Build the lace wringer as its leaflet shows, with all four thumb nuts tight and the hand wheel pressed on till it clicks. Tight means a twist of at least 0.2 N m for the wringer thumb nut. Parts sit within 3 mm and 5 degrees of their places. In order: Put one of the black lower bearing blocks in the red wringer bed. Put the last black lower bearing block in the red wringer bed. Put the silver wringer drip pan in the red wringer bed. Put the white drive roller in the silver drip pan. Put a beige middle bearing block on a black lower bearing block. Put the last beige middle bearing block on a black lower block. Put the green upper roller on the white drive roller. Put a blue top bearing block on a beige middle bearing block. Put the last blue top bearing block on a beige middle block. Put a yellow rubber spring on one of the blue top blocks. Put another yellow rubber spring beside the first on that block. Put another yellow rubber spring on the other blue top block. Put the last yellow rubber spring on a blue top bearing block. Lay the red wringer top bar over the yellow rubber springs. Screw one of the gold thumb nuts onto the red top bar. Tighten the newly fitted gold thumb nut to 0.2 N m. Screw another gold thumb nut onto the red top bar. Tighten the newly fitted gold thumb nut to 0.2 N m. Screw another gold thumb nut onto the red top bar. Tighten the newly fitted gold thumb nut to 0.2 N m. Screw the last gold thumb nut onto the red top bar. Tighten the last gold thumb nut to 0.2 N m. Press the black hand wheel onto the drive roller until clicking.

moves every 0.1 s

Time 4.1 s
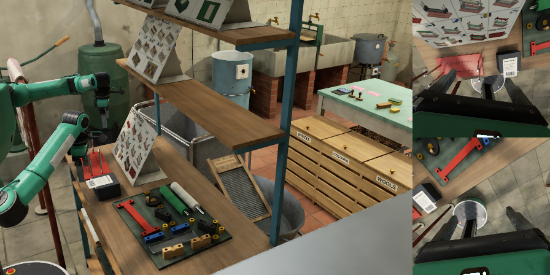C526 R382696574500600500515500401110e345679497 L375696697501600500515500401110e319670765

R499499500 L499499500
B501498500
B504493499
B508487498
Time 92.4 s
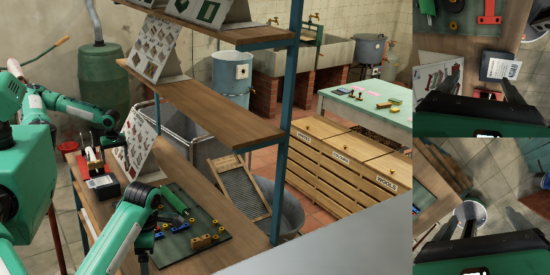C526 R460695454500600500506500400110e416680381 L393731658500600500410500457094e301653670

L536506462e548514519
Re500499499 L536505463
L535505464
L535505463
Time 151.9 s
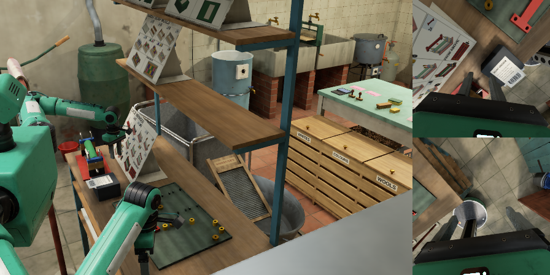C526 R460696454500600500506500400110e416679381 L391731670500600500447500415036e299661669

L531510457500492500500e539504518
L531511457499491499500
L532510457500491499500
L531510457500491500500
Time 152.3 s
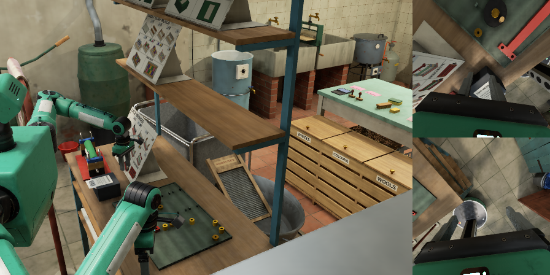C526 R459695454500600500506500400110e416679381 L406736651500600501459500409036e318663676

L531511457500491500500
L531511457500491500500
L531510457499492500500
L531510458500492499500
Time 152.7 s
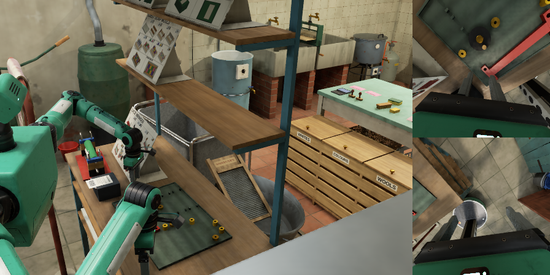C526 R460696454500600500506500400110e416679381 L420742632499600500471500404036e344664679

L531511458500491499500
L531511457500491500500
L532511457500491500500e563506486
L532510457500491499500
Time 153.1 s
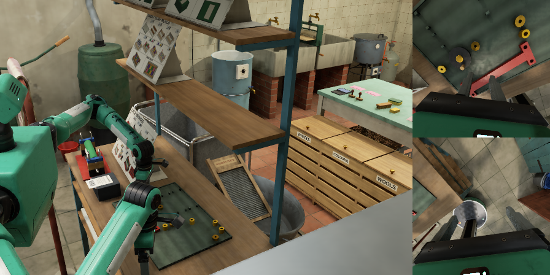C526 R460696454500600500506500400110e416679381 L435747613499600500485500401036e371668675

L532510458500492499500
L530511458500492499500
L529510459500492500500
L528509462499492500500e544510472
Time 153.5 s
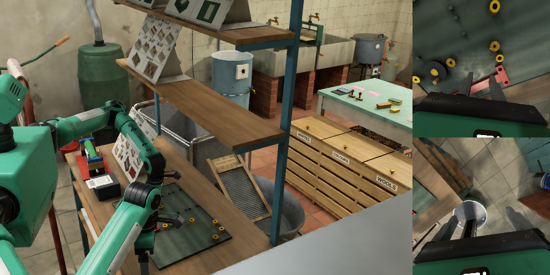C526 R460696454500600500506500400110e416679381 L448752597500600501496501400036e395672665

L522507470499494499500e533505477
L514505480500496499500
L506502490
hold
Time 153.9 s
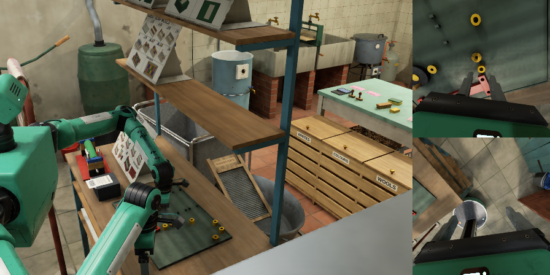C526 R460696454500600500506500400110e416679381 L457755585499600500505500400036e405674657

hold
hold
hold
L500499500
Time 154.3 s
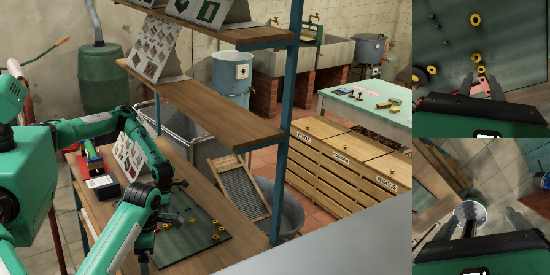C526 R460696454500600500506500400110e416679381 L457755585500600500504500400036e405674658

L499505500
L499516500
L499524500
L499526500
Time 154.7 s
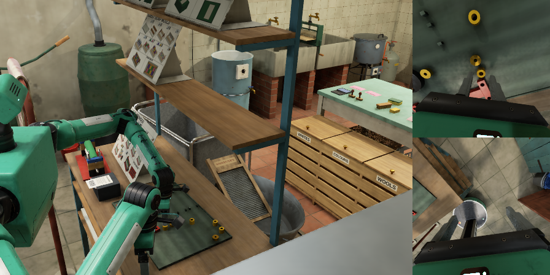C526 R460696454500600500506500400110e416679381 L457763585500600500504500400036e406677657

L499522500
L498516500
L499509500
hold
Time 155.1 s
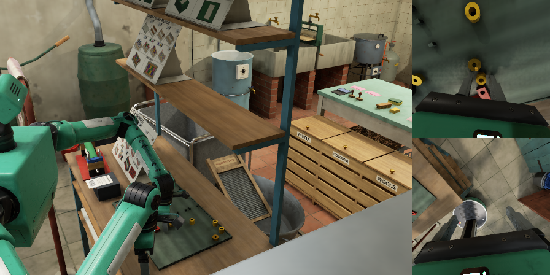C526 R460696454500600500506500400110e416679381 L457769585500600500504500400036e406681655

L499500500
L499499500500499499464
hold
L499499500500500500500
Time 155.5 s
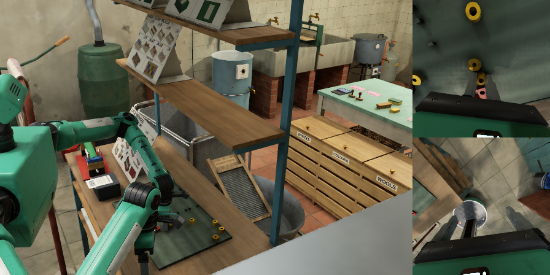C526 R460696454500600500506500400110e416679381 L457769585500600500505500400020e406681655

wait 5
L499499501
hold
hold
hold
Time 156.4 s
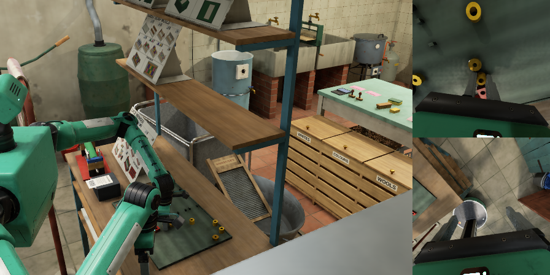C526 R460696454500600500506500400110e416679381 L457769585500600500505500400020e406681655

L499490500
L499479501
L498467502e498483505
L495459504e495479508
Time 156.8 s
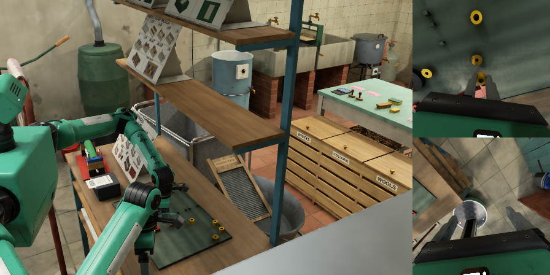C526 R460696454500600500506500400110e416679381 L457758586501600500505500400020e405677657

L485462514500499500500
L474471525500497500500
L467480533500496501500
L465486536500496501500
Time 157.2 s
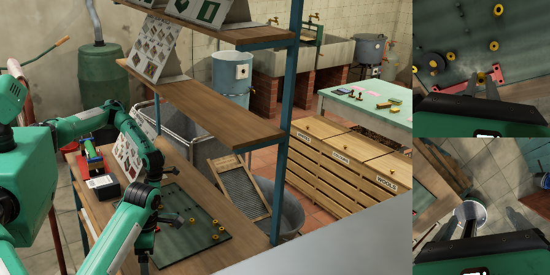C526 R459696454500600500506500400110e416680381 L445747597500600500510500400020e392671667

L464489536500497500500
L464489536500497500500
L464489536500496501500
L464489536500496501500
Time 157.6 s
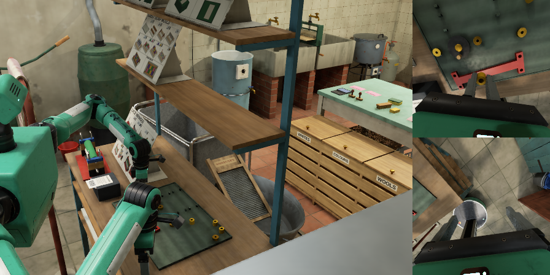C526 R459696454500600500506500400110e416680381 L429742613500600500515500401020e368668677

L464489536500496500500
L464488536500496500500
L464488535500496501500
L465489535501496501500
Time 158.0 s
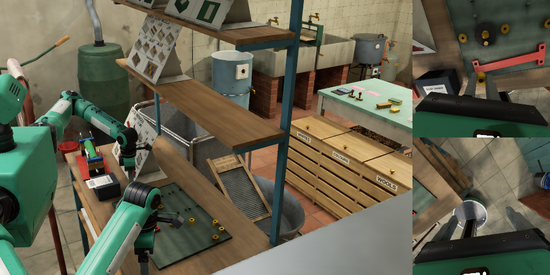C526 R459695454500600500506500400110e416680381 L413737630500600499521499402020e340664679

L465489536501497500500
L464489536500496500500e441497490
L464489535500496500500e444499486
L465489535500496500500e447499483
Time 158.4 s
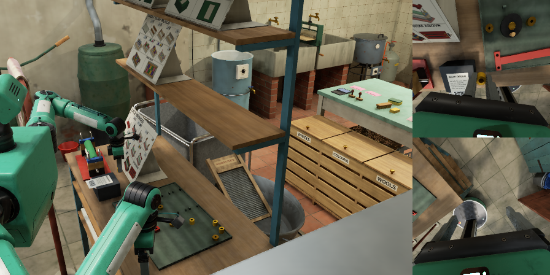C526 R459695454500600500506500400110e416680381 L397733646501600499526499404020e313662675

L465488536500496500500e452498480
L464489536501496501500e454499479
L464490536501496501500
L464491536500497500500
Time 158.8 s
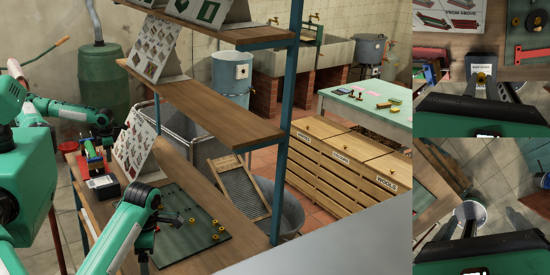C526 R459696454500600500506500400110e416680381 L382728662500600500532500405020e292661665

L464493536500497500500
L464494537501496500500e472498479
L464496537501496500500e475501480
L464498536500496500500e479501482
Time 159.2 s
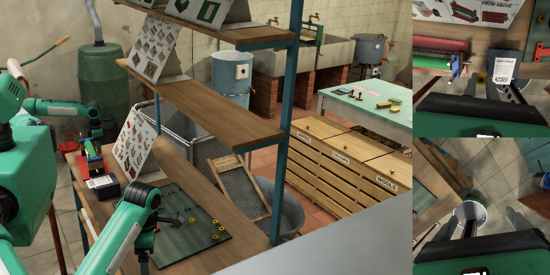C526 R459695454500600500506500400110e416679381 L365727678500600499537499407020e278660655

L465500534500496500500
L468501532501496500500
L475501525
L483501516501498501500
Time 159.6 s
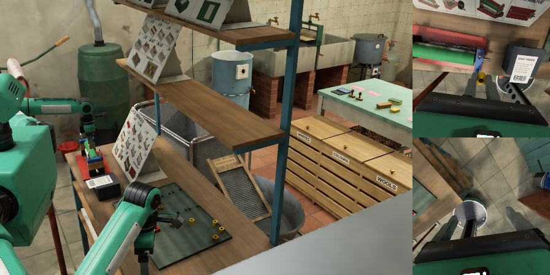C526 R459696454500600500506500400110e416679381 L353727691501600500542500409020e272659649

L491500507
L497499501500500500500
L499499499
hold
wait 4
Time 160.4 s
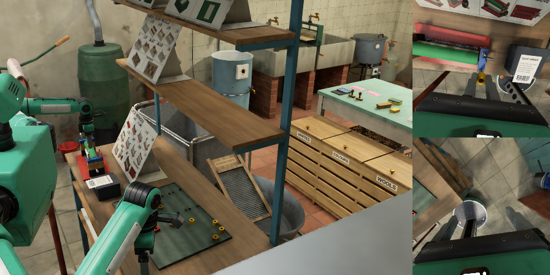C526 R460696454500600500506500400110e416679381 L352727692500600500542500409020e271659648

L499499498
hold
L499499499
hold
L498500499e500504500
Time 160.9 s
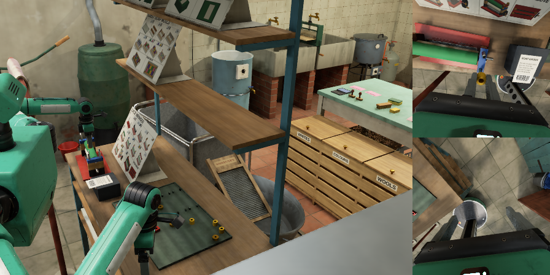C526 R459696454500600500506500400110e416679381 L352727692500600500542500409020e271659648

L497501498
L496502498
L495503497
L495503497
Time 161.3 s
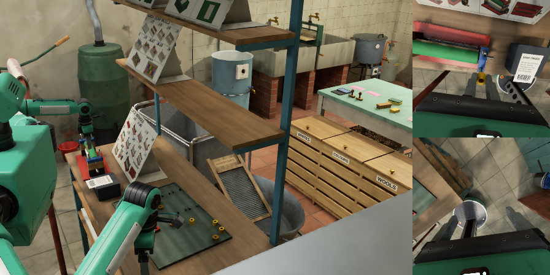C526 R459696454500600500506500400110e416679381 L350729691500600500542500409020e270660647

L496503498
L496503498
L497504498
L499504499
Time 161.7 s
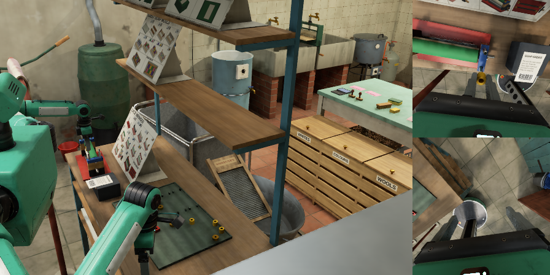C526 R459696454500600500506500400110e416679381 L349731691500600500542500409020e269660646

L499504500
L499505500
L499505499
L499504499
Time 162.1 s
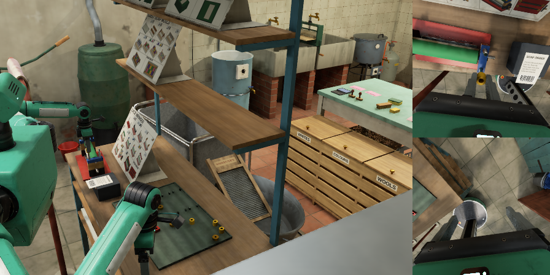C526 R460696454500600500506500400110e416679381 L349733691500600500542500409020e270661647

hold
L499500499
hold
hold
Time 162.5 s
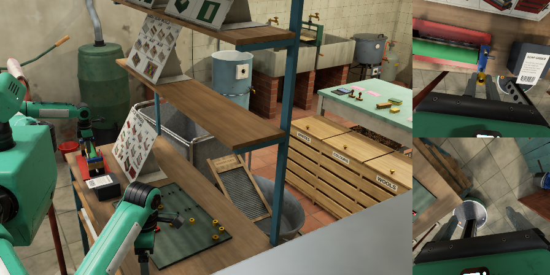C526 R459696454500600500506500400110e416679381 L349734691500600500542500409020e270661647

L499508499
L499517499e503507503
L499518500e502508503
L499515500e502504503
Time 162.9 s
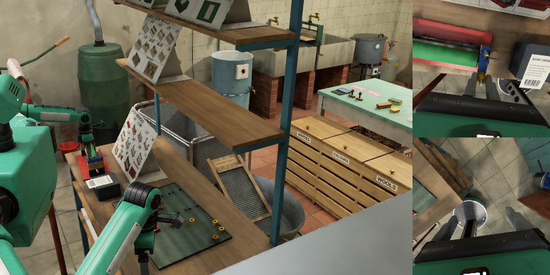C526 R460695454500600500506500400110e416680381 L349741691500600500542500409020e270663647

L499511499e503503502
L499507499
L499502499
L499500499
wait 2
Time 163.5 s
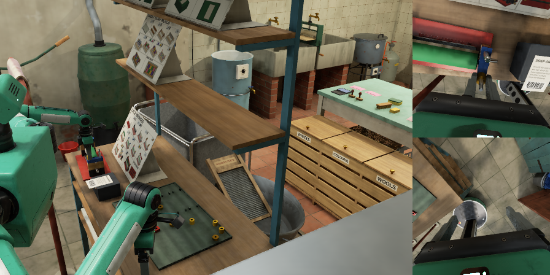C526 R459695454500600500506500400110e416680381 L349744691500600500542500409020e271664648

L499500499500500500515
L499500499500500500512
hold
hold
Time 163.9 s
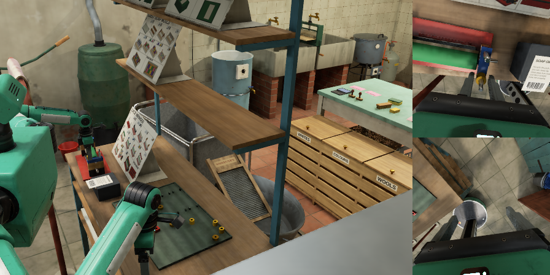C526 R460696454500600500506500400110e416680381 L349744691500600500542500409032e271664648

L499492499
L499480499
L501468498e498493497
Re500501500 L505458495e498492498
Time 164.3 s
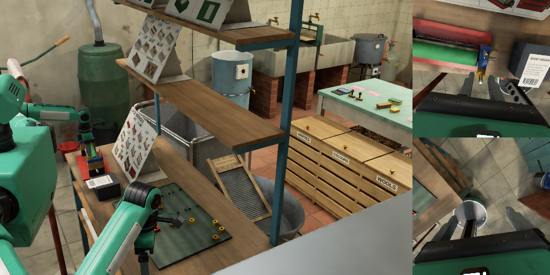C526 R459696454500600500506500400110e416680381 L349736691500600500542500409032e270662647

L516463487e504493504
L530482477e512496513
L539497471500500500504e522500521
L542503470500499500500e526502524
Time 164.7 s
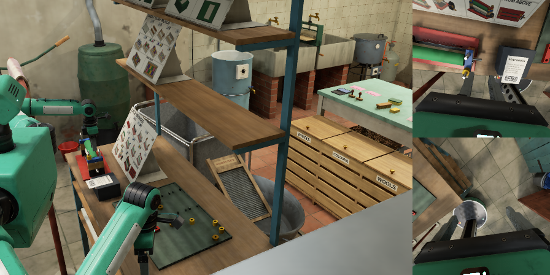C526 R459696454500600500506500400110e417680381 L362727682500600500542500409036e275660652

L541505470e529503525
L540506469e534504526
L540507469e538504526
L541507469e541503526
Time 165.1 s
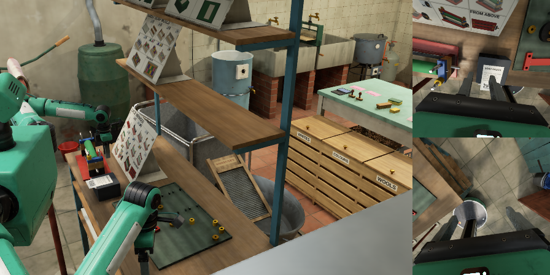C526 R459695454500600500506500400110e416679381 L381730669500600500543500410036e289661663

L540508470e544505525
L541508469e548504523
L540509469
L540509469500499500500
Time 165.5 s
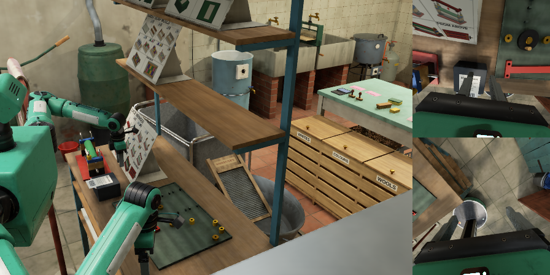C526 R460696454500600500506500400110e416680381 L400734656500600500543500410036e310662674

L540508470
L540509470
L540509470
L540509470
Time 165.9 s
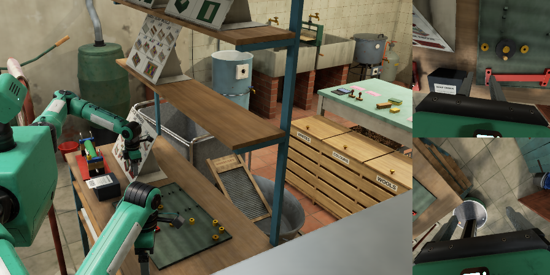C526 R460696454500600500506500400110e416680381 L418738643499600500544500410036e336663679

L540509470
L541509470
L541509469
L540509469e558503489
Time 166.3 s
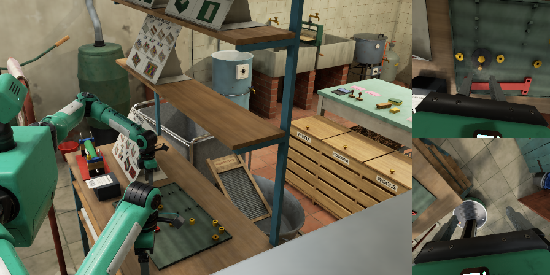C526 R460696454500600500506500400110e416680381 L437743629500600500544500410036e361666678

L540509470
L541508470500499499500
L540509470
L540509470
